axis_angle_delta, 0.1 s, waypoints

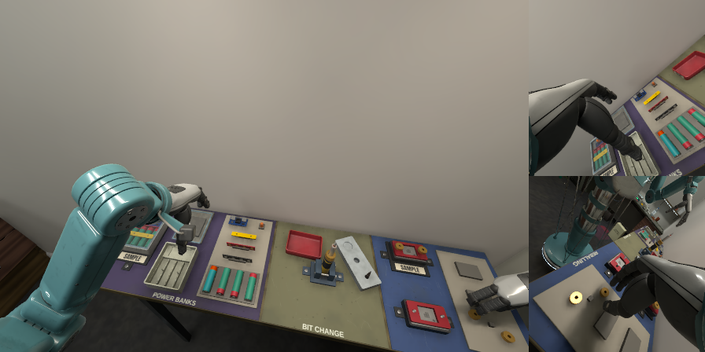R 386 -451 854, 0 0 -100, -16 99 0, 30, tips 15 24 124, 24 69 125, 6 69 125. L 387 214 1002, -1 0 -100, -100 0 1, 96, tips 15 12 123, 21 -106 124, 4 -106 125. Base. Camera 135 15 1411, 72 13 -69, 18 -98 0

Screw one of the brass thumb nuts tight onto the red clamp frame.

right position: -0.3 0.4 -0.7; rotation: -0.44 -0.02 -0.90 0.1; gripper: 3.0; thumb: 0.0 0.0 0.0; index: 0.0 0.0 0.0; middle: 0.0 0.1 0.0
left position: 0.0 0.0 0.0; rotation: 0.20 -0.98 0.07 0.5
base: 0.0 0.1 0.0
